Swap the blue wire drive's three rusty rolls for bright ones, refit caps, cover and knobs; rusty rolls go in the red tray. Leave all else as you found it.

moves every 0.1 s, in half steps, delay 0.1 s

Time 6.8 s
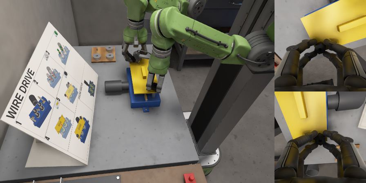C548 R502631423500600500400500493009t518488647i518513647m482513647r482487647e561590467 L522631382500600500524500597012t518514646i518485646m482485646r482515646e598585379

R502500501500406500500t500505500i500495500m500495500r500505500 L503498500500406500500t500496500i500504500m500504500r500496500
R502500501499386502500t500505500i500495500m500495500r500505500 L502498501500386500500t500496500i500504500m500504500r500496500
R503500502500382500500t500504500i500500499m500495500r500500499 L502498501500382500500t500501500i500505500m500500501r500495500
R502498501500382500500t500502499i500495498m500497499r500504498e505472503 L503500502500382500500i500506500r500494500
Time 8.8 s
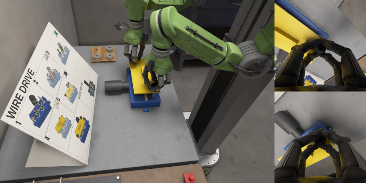C548 R502631422501600500537500593000t519496645i518509646m482504645r482492646e563577469 L522631382501600500577500436000t519509645i518495646m482492646r482504645e595594379

R503496502499382502500 L504496501499380502500m501518491r501489495
R502496501499382502500m500487493 L503498502500382500500
R500496503500388500500 L503498502502390501500
R502496501500430500500 L503498502502432501500
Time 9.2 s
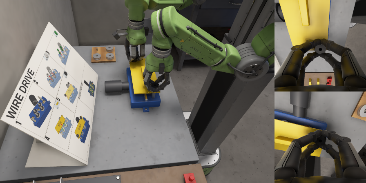C548 R502631423500600500451500587000t519496645i518509646m482504645r482492646e563576469 L522631382500600500598500520000t519508645i518495646m482492645r482504645e594597379

R502496501500476500500 L503498502500476500500
Rt499507496i500483492m500489495r500516492
Rt499505498i500486494m500492497r500514494
Rt499504498i500489495m500494497r500510495 Lt499491496i501512494m501514493r501491496
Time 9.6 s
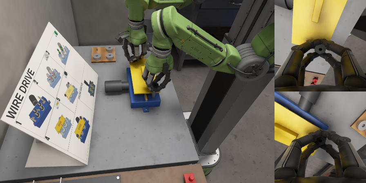C548 R502631423500600500434500575000t519496645i518509646m482504645r482492646e563574469 L522631382500600500592500540000t519508645i518495646m482493645r482504645e594597379

Rt500502500i500496499m500497499r500504499 Lt500497499i500504498m500505498r500497499
Rt500500499i500501500m500500499r500499500 L503498502500504500500t500501500i500499500m500499500r500501500
Rt500500499i500501500m500500499 Lt500501500i500499500m500499500r500501500
R502498501500502500500t500499499i500502499m500501499r500499499 Lt500502500i500499500m500499500r500502500
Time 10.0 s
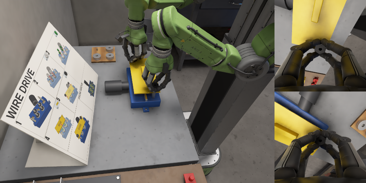C548 R502631423500600500434500575000t519494646i518510647m482506646r482491647e563574469 L522631382500600500592500539001t520510646i518492646m482491646r482505645e594597379

Rt500498499i500502499m500502499r500498499 Lt500502500i500499500m500498500r500503500
R502498501500508500500t500493500i500506500m500506500r500494500e500514500 L503498502500508500500t499506500i500493500m500494500r500509501e503490500
R502498501499550502500t499487501i500509500m500512501r500489500e500516500 L503498502500550500500t499509500i500488500m500490500r500515501
R503500502500594500500i500507500m500514501r500492500 L503498502500594500500t499506501i500487500m500492500r500517501
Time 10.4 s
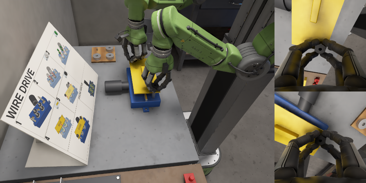C548 R502631422500600500441500580009t519489645i518514646m482510645r482487646e563575469 L522631382500600500595500531009t519514646i518489646m482487646r482509645e594596379

R503500502500614500500t500494501i500503500m500510501r500496500 L502498501500614500500i500492500r500510501
R502500501500618500500m500503501 L502500501500618500500i500498501r500502501
R502500501500618500500r500500501 L500500500500618500500i500502500
R502500501500618500500m500498500 L502498501500618500500i500502500
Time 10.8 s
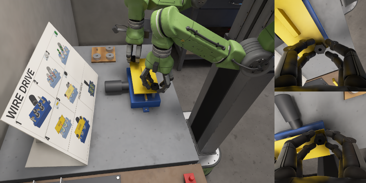C548 R502631423500600500521500598022t519481647i518519646m482521647r482481646e562579469 L523631383500600500586500449023t519519647i518479647m482481646r482521647e596592379

R502500501500618500500 L502498501500618500500
R502498501500618500500 L502498501500618500500r500499500
R502498501500618500500 L502498501500618500500
R502498501500618500500 L502500501500618500500
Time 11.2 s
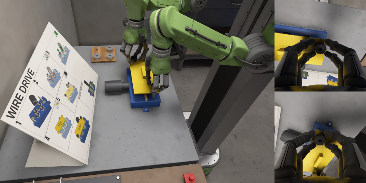C548 R502631423500600500590500544022t519481647i518519646m482519646r482481647e562584468 L522631382501600500514500401022t519519647i518481646m482481646r482519647e597587379

R503500500501618498500 L503500500500618500500
R503500500501618498500 L503498500502618501500
R502498501500618500500 L502498501502618501500
R502498501500618500500 L502498501499616502500e503494500
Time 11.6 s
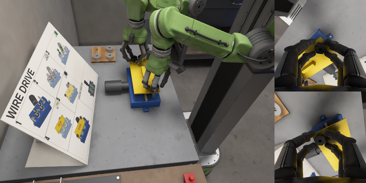C548 R502631423500600500591500458022t519481647i518519646m482519646r482481647e561588468 L522631382501600501431501427022t519519647i518481646m482481646r482519647e598583379

R502500501500618500500e497510498 L502498501499618502500e500504500
R502500501500616500500e502498501 L502498501500618500500e500504500
R502498501500618500500e502494501 L502498501500618500500e500500500
R502500501500618500500e499498502 L503500502500618500500e503502500
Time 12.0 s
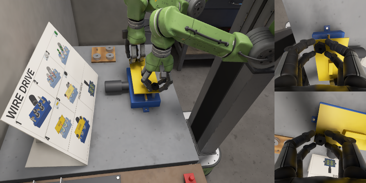C548 R502631423500600500524500403022t519481647i518519646m482519646r482481647e561591467 L522631382500600500400500508022t519519647i518481646m482481646r482519647e598582379

R502500501500618500500e502500501 L502500501500618500500e503502500
R502498501500618500500e502500501 L502500501500618500500e500502500
R502498501500618500500e502500501 L502498501500618500500e502502501
R502500501500618500500e502500501 L502498501500618500500e503502500
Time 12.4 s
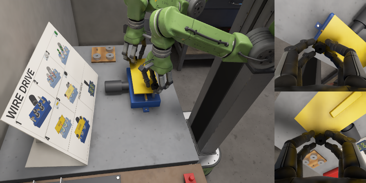C548 R502631423500600500440500420022t519481647i518519646m482519646r482481647e561590467 L522631383500600500443500582022t519519647i518481646m482481646r482519647e598582379

R502500501500618500500 L503498500500618500500
R502498501500610500500 L503498500500610500500
R503498500499568502500 L502500501502568501500
R503498500499524502500 L502500501502524501500
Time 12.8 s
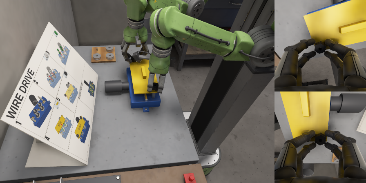C548 R502631423500600500400500490022t519481647i518519646m482519646r482481647e560592467 L523631382500600500522500598022t519519647i518481646m482481646r482519647e598581379

R502500501500504500500 L502498501500504500500
hold
hold
R502498501500498500500t499503500i500498501m500498500r500503500 L500500500t500497500i500502500m500502501r500497500
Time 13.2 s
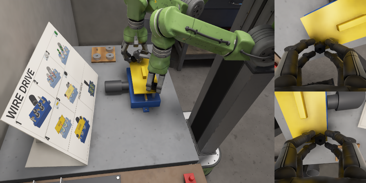C548 R502631423500600500400500495022t519481647i518519646m482519646r482481647e560593467 L523631382500600500526500596022t519519647i518481646m482481646r482519647e598580379

Rt499505500i500496501m500496500r500506500 L500500500500498500500t500495500i500505500m500504501r500495500
Rt500505500i500496500m500496500 Lt500495500m500504500r500495500
R502500501500490500500t500505500i500494500m500496500r500506500 L502498501499490502500t500495500i500505500m500506500r500494500
R502500501500450500500t500504500m500495500 L502498501499450502500i500505500m500506500
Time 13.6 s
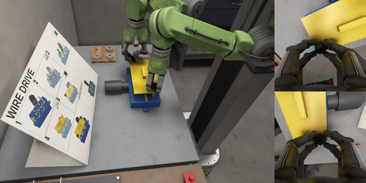C548 R502631423500600500400500493014t518486647i518515647m482516646r482486647e560593467 L522631382500600500525500597013t519514647i518485646m482484647r482515647e598580379

R502498501500406500500t500501500i500498499m500498500r500503499 L502500501500406500500t500497499i500504499m500505499r500495499
R502498501500386500500t500506498i500491496m500492497r500509496 L503500502500386500500t500493497i500510496m500511496r500489496
R502498501500382500500t500509496i500486494m500486494r500515493 L502498501500382500500t500499500i500502500m500501500r500499500
R502498501499382502500t500510495i500484493m500485493r500516493 L502498501500382500500r500501501
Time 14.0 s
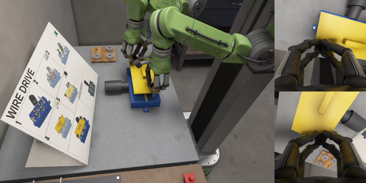C548 R502631423500600500428500431004t519490646i518511646m482511646r482491646e560590467 L522631382500600500457500590004t519510646i518490645m482490646r482508646e598584379

R502498501499382502500i500487494m500489495r500513494 L502498501500382500500r500505502
R502496501500382500500t500504498i500491496m500493497r500509496e503474502 L502498501500382500500i500499501
R502496501500382500500t499502499i500493497m500495498r500508497 L502500501500382500500i500499501r500504501
R502496501500382500500m500496498r500507497 L502500501500382500500t499500500
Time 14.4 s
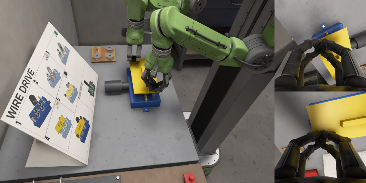C548 R502631423500600500509500400000t519494644i518508645m482507644r482493645e561586468 L522631382500600500403500523005t519511647i518490646m482489647r482510647e597588379

R502496501500382500500t499501500i500494498m500497499r500506498e500490500 L502498501500382500500i500499501r500503500e496508499
R502496501500382500500i500495498e498500499 L502500501500382500500i500498501r500503500e500498500
R502496501500382500500i500496498m500497499r500505498 L503500502500382500500
R502498501500382500500t500501500i500497499m500498500r500504499 L503500502500382500500
